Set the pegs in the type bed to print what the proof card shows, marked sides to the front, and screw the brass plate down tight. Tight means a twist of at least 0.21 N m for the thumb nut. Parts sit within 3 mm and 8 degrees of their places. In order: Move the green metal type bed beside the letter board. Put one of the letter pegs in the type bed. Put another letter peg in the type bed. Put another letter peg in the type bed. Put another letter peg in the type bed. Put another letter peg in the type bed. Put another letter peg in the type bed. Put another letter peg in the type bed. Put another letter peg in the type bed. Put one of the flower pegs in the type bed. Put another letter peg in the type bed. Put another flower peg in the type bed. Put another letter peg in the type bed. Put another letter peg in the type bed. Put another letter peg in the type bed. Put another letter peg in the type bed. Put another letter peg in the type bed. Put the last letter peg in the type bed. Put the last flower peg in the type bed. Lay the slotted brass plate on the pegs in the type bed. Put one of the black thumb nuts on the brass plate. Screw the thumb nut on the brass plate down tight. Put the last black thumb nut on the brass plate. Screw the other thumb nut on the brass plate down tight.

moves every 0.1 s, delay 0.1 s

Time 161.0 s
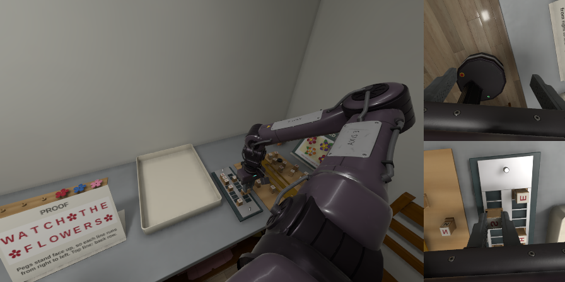C536 R541650364500600500408500460019e584535322 L382597242500600500501500600110e404508172

R500510500
R500513499
R500513499
R500511498
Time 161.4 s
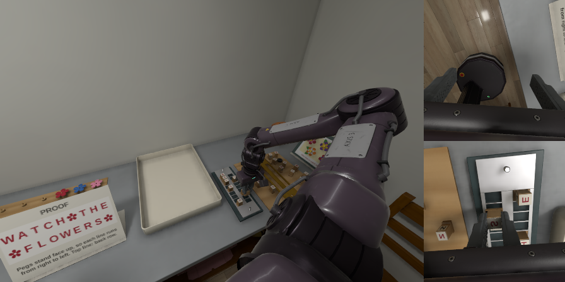C536 R541655364500600500408500461019e583539324 L382597242500600500501500600110e404508172

R500508498
R500506499
R500505499
R500504499
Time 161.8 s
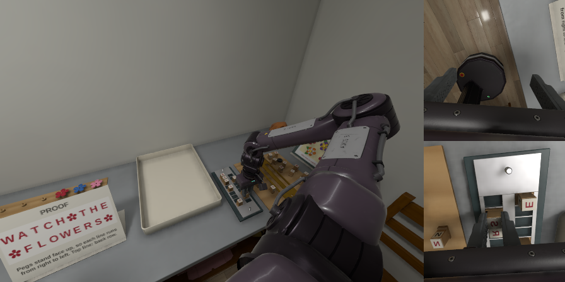C536 R541659364500600500408500461019e583542325 L382597242500600500501500600110e404508172

hold
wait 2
R500499499500500500511
hold
hold
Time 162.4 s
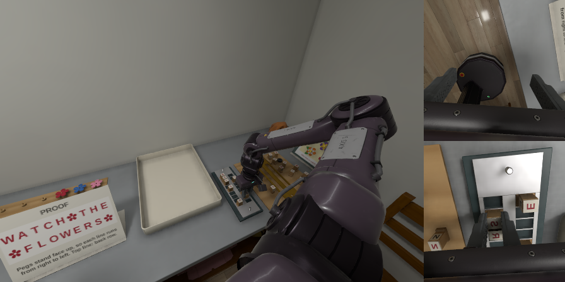C536 R541660364500600500408500461019e583542325 L382597242500600500501500600110e404508172

hold
hold
hold
R501496498
R501490498
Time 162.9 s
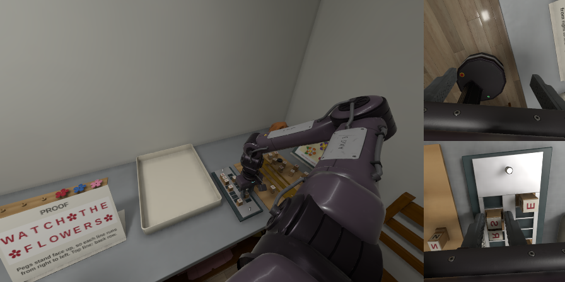C536 R541660364500600500408500461030e583542325 L382597242500600500501500600110e404508172

R499481500501498500500
R498471502500493500500
R496472506500485500500
R493482511500476500500
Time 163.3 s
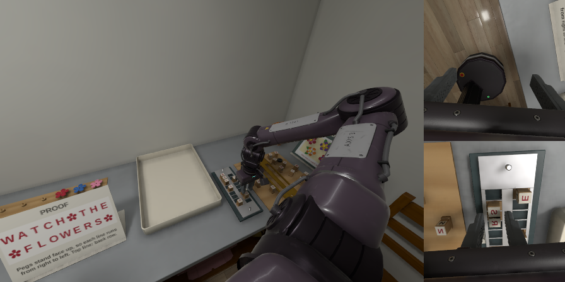C535 R540650366500600500413500450030e583536323 L382597242500600500501500600110e404508172

R490492515500468500500
R488498517500463500500e493516512
R487499519500460500500e493523513
R487499520500458500500e495530512
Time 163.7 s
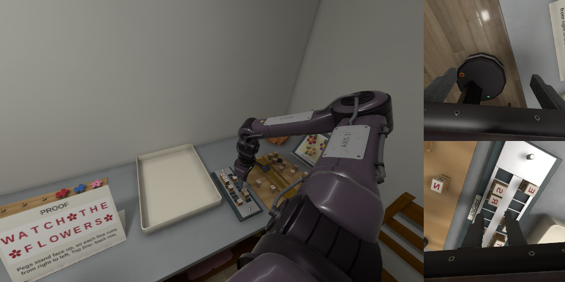C536 R535648374500600500451500413030e581542327 L382597242500600500501500600110e404508172

R488499517500463500500e496535510
R492499512501472500500e498541506
R495499509501477500500e499548502
R494498509501478500500e495544503 Le498500502
